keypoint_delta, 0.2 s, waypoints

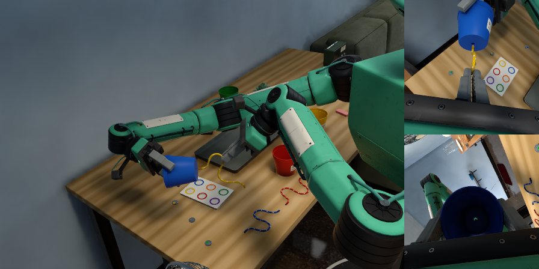R -143 618 811, 75 22 -62, 7 91 41, 85. L 2 576 810, -71 71 7, 10 0 99, 4. Base. Camera 1680, -6 53 85, 99 11 0

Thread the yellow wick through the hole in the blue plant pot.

R500500500500504502500496498 L496500500501500505500500496 B500500500
